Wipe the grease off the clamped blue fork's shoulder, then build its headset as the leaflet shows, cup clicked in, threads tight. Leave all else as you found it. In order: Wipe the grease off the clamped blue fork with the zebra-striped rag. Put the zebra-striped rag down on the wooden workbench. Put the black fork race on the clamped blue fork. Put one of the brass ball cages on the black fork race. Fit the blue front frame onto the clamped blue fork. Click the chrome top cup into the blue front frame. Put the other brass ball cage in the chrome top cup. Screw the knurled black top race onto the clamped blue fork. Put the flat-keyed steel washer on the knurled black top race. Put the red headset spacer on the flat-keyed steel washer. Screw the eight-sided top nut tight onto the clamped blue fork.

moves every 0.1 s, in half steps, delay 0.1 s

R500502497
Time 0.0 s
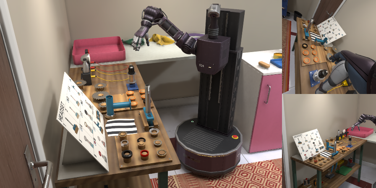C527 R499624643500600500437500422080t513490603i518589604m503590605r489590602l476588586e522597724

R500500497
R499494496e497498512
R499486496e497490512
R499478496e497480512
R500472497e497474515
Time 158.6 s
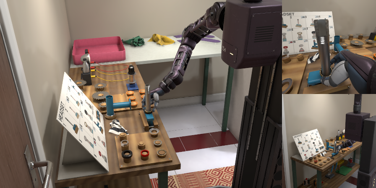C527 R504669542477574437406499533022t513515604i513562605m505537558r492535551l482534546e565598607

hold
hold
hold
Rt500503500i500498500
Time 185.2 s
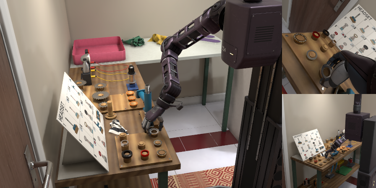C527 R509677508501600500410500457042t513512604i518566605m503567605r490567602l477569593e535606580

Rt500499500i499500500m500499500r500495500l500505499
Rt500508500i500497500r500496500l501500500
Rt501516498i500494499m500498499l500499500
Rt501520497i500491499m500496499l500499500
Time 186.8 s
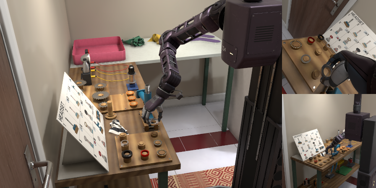C527 R509663511500600500410500457037t513514604i518564605m503565605r490559602l477571592e533600584

R495390545502496499500
R493392552502494499500
R491404566500486500500
R490416580500478500500
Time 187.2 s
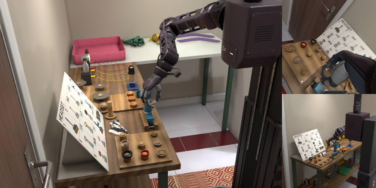C527 R507642520501600500411501454037t513514604i518564605m503565605r490559602l477571592e534587595

R488436591500472500500
R487452590500470500500t500518497m501493499l500499500
R489478570500476500500
R494500543500484500500
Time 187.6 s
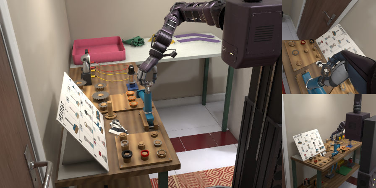C527 R505630537500600500421500439037t513514604i518564605m503565605r490559602l477571592e548571609

R497510518
hold
hold
hold
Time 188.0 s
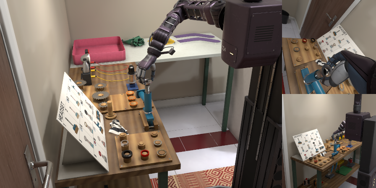C527 R504631541500600500424501435038t512514605i518564605m503565606r490559602l477570592e553568612

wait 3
R502502496
hold
R502502496
hold
hold
R502504496
R502506493
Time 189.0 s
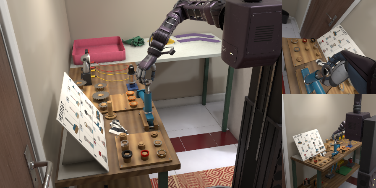C527 R504631541501600500424501436038t512514605i518564605m503565606r490559602l477570592e553568612

R501510492
R501512494
R500514497
R502514499
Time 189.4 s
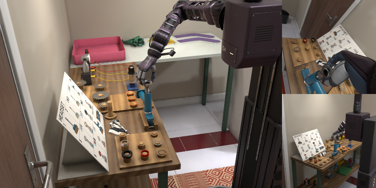C527 R504632540501600500424501435038t512514605i518564605m503565606r490559602l477570592e552569612

R502514499
R502512499
R502512499
R500514497
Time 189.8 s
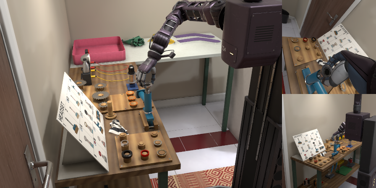C527 R504634540500600500424501435037t512514605i518564605m503565606r490559602l477570592e551570611

R500514497
R502514499
R502514499
R502514499
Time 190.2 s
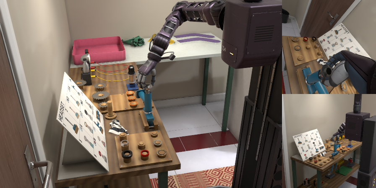C527 R504637540501600500424501436038t512514605i518564605m503565606r490559602l477570592e551570611

R500514497
R502514499
R502514499
R502512499t502518496r500498500l500499500
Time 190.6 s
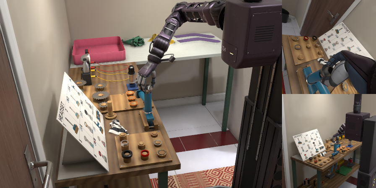C527 R504639540501600500424501436037t512514605i518564605m503565606r490559602l477570592e550571611

R500514497
R500514497
R502514499
R503512498
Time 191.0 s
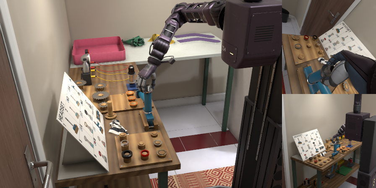C527 R504641540501600500424501436037t513514605i518564605m503565606r490558602l477569592e550572610

R503514498
R500502497
R502498499
hold
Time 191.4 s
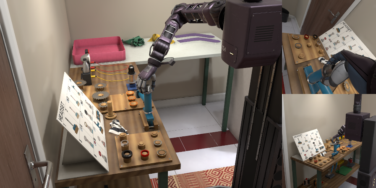C527 R504643540500600500424501436037t513514604i518564605m503565606r489558602l477569592e550573610

hold
hold
hold
Rt500515497i499491498m500494498r500499500l500499500
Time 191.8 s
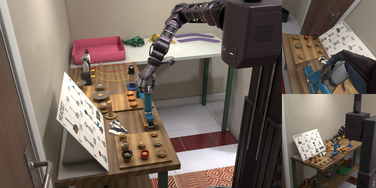C527 R504642540500600500424501436037t513514604i518564605m503565606r489558602l477569592e550573610

Rt500506499i500496499m500497499
R502502496t500499500i500501500m500501500r500501500l500501500
Rt500497500i500503500m500503500r500503500l500503500
Rt500496500i500505500m500505500r500505500l500506500
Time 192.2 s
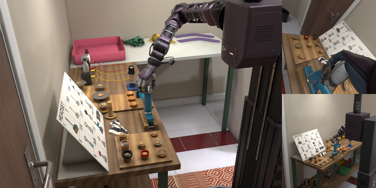C527 R504642540500600500424501436039t513513604i518564605m503566605r489558602l477569592e550573610

Rt500494500i500506500m500506500r500512500
Rt500496500m500503500r500511500l500501500
hold
R502500499
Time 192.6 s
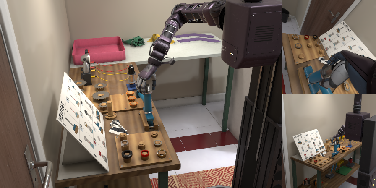C527 R504642540501600500424501436051t513508604i518571605m503572606r489569603l477574592e550573610

R500492500
R498480504
R498482504498498501500
hold
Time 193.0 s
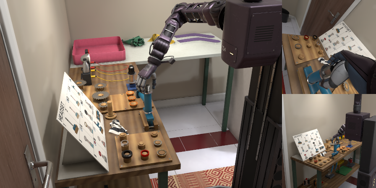C527 R504641540501600500424501436051t513508604i518571605m503571606r489572602l477573592e550572610

Rt499500500
Rt499505500i500496500m500496500r500497500l500497500
Rt500506500i500489500m500489500r500489500l500490500
Rt500505500i500495500m500495500r500490500
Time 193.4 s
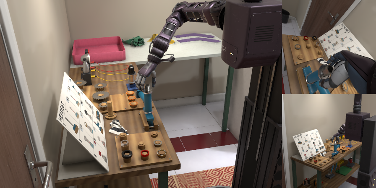C527 R504639541500600500424500435050t513508604i518571605m503571606r489571602l477572592e551571611

Rt500504500i500495500m500494500r500495500l500497500
R500500497t500504500i500497500r500498500l500498500
Rt500504500
Rt500501500i500499500
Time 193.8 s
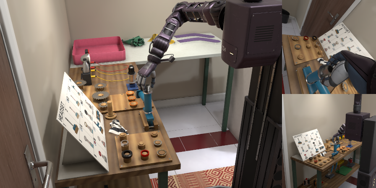C527 R504639541500600500424500435035t513514604i518563605m503562606r489562603l477565592e551571611

Rt501511498i500494499m500496499
Rt500503500i500498500m500498500
Rt499500500i500501500m500500499
Rt499496501m500502500
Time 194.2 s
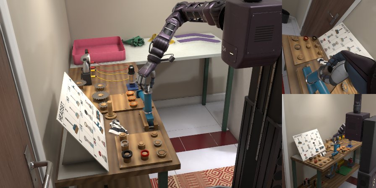C527 R504639541500600500424500435024t513522604i518558605m503559605r489561603l477563592e551571611

Ri500502500
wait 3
R502506499
R502508499
R500510497
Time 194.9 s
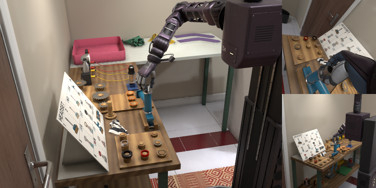C527 R504639541500600500424500435030t512518605i518561605m503561605r489561603l477563592e551571611

R500508497
R500508497
R502508499
R503508498
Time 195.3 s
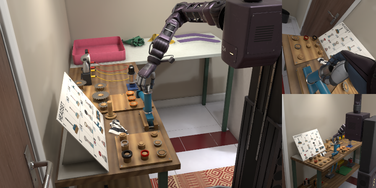C527 R504641541500600500424500435030t512518605i518561605m503561605r489561603l477563592e551572611

R503508498
R502510499
R502512499
R502514499
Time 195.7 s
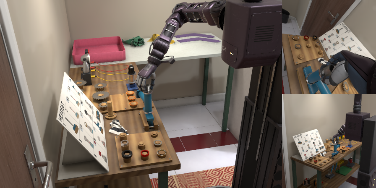C527 R504641541500600499424499435031t512518605i518561605m503561605r489561603l477563592e551572611

R502514499
R500516500t501501500
R500518500
R500520500i500500501
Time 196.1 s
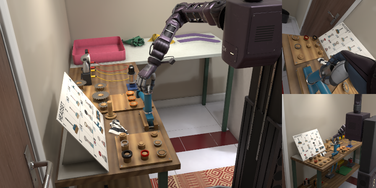C527 R504642540499600499424499435031t512517605i518561605m503561605r489561603l477563592e551572610

R501524502m501500502
R503526500
R496504498500500500500
hold
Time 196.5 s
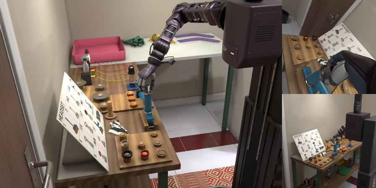C527 R504642540498600498424497435029t512517605i518559605m503559605r489561603l477563592e551573610

Rt501502499m500502501
R500506497m500503501
Rm500504501
Rt500502500m500504501
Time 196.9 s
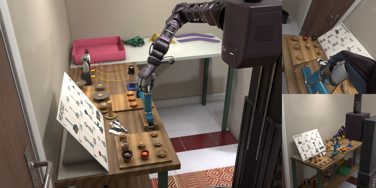C527 R503641540498600498424497435030t513517604i518561606m504559605r489561603l477563592e551573611

R500502497t500498500i500504499m500509501r500504500l500504500
R500484497t500494500i500507499m499513501r500507500l500507500
R500464497t500493501m499514501
R500450497t500495500i500504500m500504499
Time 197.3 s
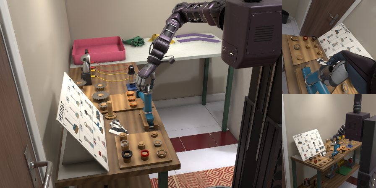C527 R503640540498600498424498435040t513515604i518565605m503569606r489566603l477568592e551572611

R502452499m500498499
R502468499m500496499
hold
hold
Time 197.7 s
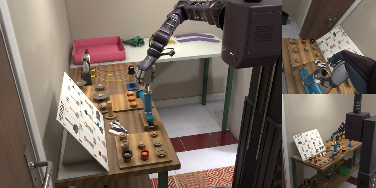C527 R503632540498600498424498435044t513511604i518568605m503569605r489568603l477570592e553569612

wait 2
Ri500501500m500499500
Rt500495501i499506501m500491497r500496499l500499500
Rt499488501i497513501m501476484r500483491l502487499
Rt500482500i496517499m502471468r502468473l504471489
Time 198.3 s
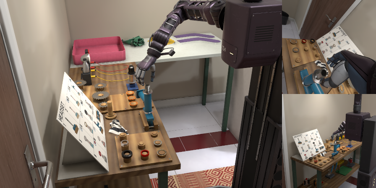C527 R503632540498600498424498435045t513510604i518570605m503566604r489567602l477570592e553569612

Rt500483498i496514497m502479464r502471461l505466471
Ri498508498m501492478r502484467l504477462
Ri499504499m500498491l501492471
Rm500500495
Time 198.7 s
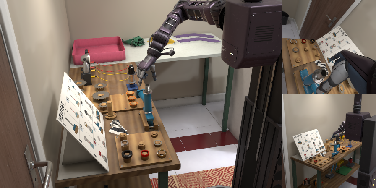C527 R503632540498600498424498435057t513492604i513587604m505537570r491534569l482535572e553569612

Rr500500498l500501496
R501504492499504498500t500515501i500490501r500501496l500500498
R505510481494510499500t500517501i500488501
R509516467489520499500i500488501
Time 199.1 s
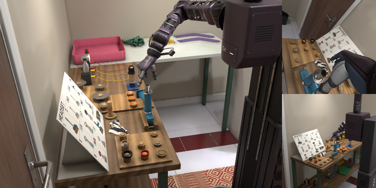C527 R503632540499600498424498435057t513492604i513586605m505537563r491533558l482533551e553569612

R513524456484528500500t500504501i500494501
R514526448480534501500t501522498i501475498m500500498r500500498l501501498
R516528443477536500500t500503500i500496500m499500500r501500500l501500500
R516528443477536500500m500500501r500500501
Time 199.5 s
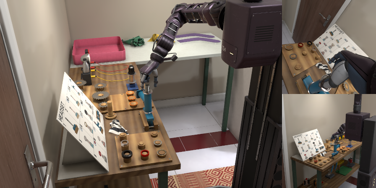C527 R505635533498599489414493449031t513509605i513570606m505537562r491534555l482533550e549574610

R516532443479536499500i499509500m500500501r500500501l500500501
R518534442479538499500
R518536442477538500500e480568459
R518540442477536500500t500499500
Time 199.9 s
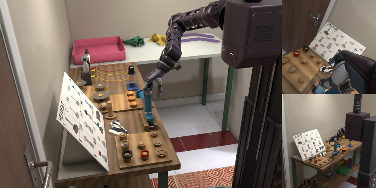C527 R508641522494597476405488473032t513509605i513571605m505537562r492534556l482533550e545586604

R518544442477536500500
R519548444479536499500
R518548445479536499500
R518548442479536499500
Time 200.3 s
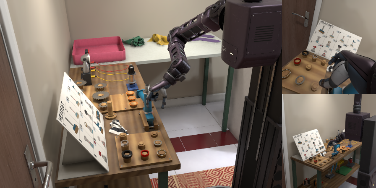C527 R512649511487592463401486498033t513508605i512571605m505537562r492534556l482533550e544601594

R518546442479536499500
R519548441479538499500e552588430
R519548441477538500500e574590426
R521550443479536499500e587584423
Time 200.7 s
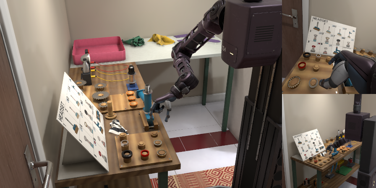C527 R514656501480587456403488521033t513508605i512571605m505537562r492534556l482533550e549617581

R521550443479536499500e590572418
R518548445480536501500e595562414
R518546445480536501500e595550411
R514542450482530499500e586536416
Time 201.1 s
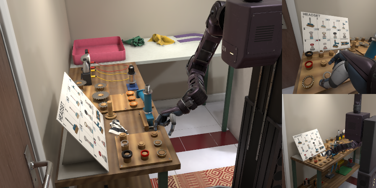C527 R518666489467580449412495548033t513508605i512571605m505537562r492534556l482533550e567632566

R512534460484524500500e571522428
R509524473490516500500e550512450
R504512486496508501500
hold
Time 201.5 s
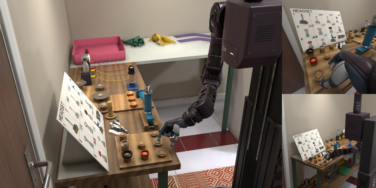C527 R520672481459574448422501562033t513508605i512571605m505537562r492534556l482533550e581637552

hold
hold
hold
hold
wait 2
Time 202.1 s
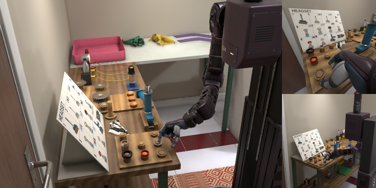C527 R520672481458574448423501563033t513508605i512571605m505537562r492534556l482533550e582637551

hold
R490518487
R481532477
R476540470
R479536473
R486524483
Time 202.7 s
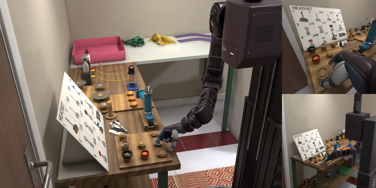C527 R518677477458574448423501563033t513508605i512571605m505537562r492534556l482533550e580637547

hold
R500504497
hold
hold
hold
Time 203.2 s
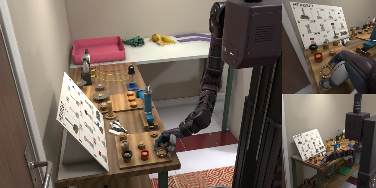C527 R516680475458574448422501563033t513508605i512571605m505537562r492534556l482533550e579637544

R502502496t500505500i500495500
hold
Rt500505500i500495500
Rt500504500i500495500
R500504500t500504500i500495500
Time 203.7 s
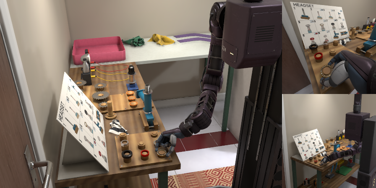C527 R516680475458574448422501563026t513513605i512566605m505537562r492534556l482533550e579637544

Rt500504500
Rt500502500
Rt500503499i501496499m500500498r500500498l500500498
Rt500505499i501495499m500500497
Rr500500497
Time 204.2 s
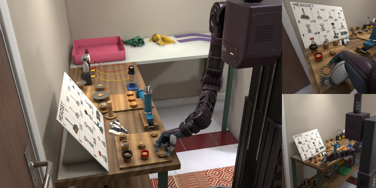C527 R516680475458574448422501563022t513515604i513563605m505537561r492534555l482533549e579637544

Ri500496500m500500497l500500498
Rr500500498
Rr500501498l500501498
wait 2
R499480498
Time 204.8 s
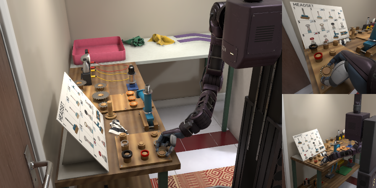C527 R516680475458574448422501563022t513515604i513563605m505537558r492535551l482534546e579637544

R500456503
R495434522500494500500
R492428547500486500500e510494561
R485422571500478500500e518490580
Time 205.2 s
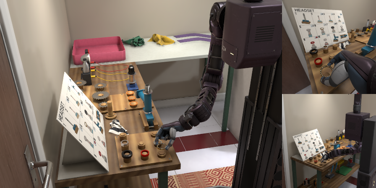C527 R516671478459574447421501561022t513515604i513563605m505537558r492535551l482534546e579637547

R482418586500474500500e507480599
R480416590501474502500e481468615
R481414592501474502500e462454625
R480414590500472500500e454438629
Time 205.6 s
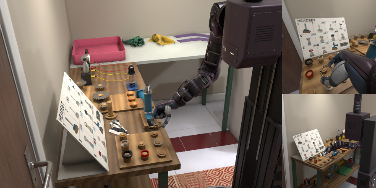C527 R513657492468574442413501550022t513515604i513563605m505537558r492535551l482534546e580634565

R480416590500472500500e452418633
R481420592500472500500e452394635
R481426595500472500500e459366638
R480440603500468500500e472332638
